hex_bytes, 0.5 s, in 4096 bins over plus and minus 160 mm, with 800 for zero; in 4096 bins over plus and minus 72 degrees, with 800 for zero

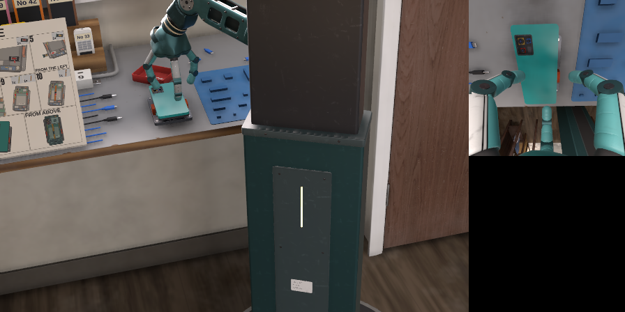R -189 906 1694, -1 100 0, 95 1 -31, 80, tips 0 -48 152, 42 24 152, -42 24 152. Base. Camera 979, -3 55 83, 100 5 0

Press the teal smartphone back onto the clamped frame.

754C9955C7F68008736F08007F2808800800800800800800800800800
